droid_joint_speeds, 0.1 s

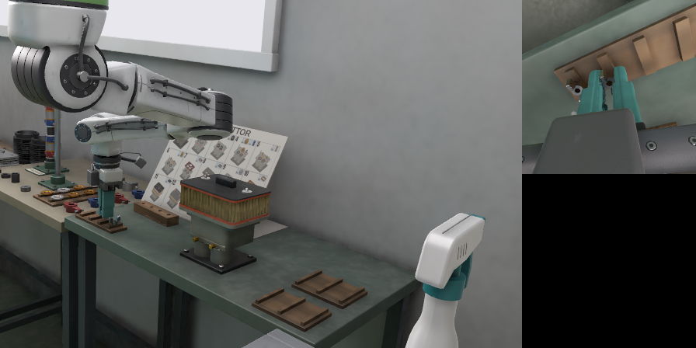R joints 0 78 -107 109 72 -78 -55, 661 369 839, 0 0 -100, 22 98 0, 13. Torso joints 433. Base. Camera -104 -782 1306, 75 62 -24, 65 -75 8

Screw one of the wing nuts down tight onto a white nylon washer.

[0.37, 0.21, 0.20, 0.41, 0.20, -0.20, 0.08, 0.92, 0.000, 0.000, 0.000, 0.00]
